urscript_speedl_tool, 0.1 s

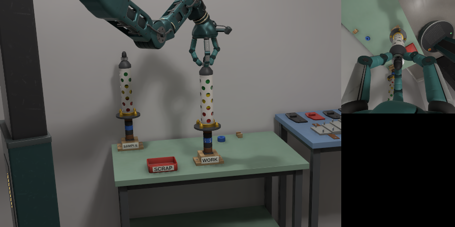R 116 327 1909, 0 100 0, -82 0 -57, 29, tips 0 -24 152, 20 11 152, -18 11 152. Base. Camera 721, -1 26 96, 100 4 0

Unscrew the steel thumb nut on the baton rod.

speedl(in_tool([0.003, 0.000, 0.000, 0.00, -0.02, 1.98]), a=5)
rq_move(187)
set_thumb([0.000, 0.000, 0.000])
set_index([0.016, 0.004, 0.001])
set_middle([0.000, 0.000, 0.000])
set_base([0.000, 0.000, 0.00])
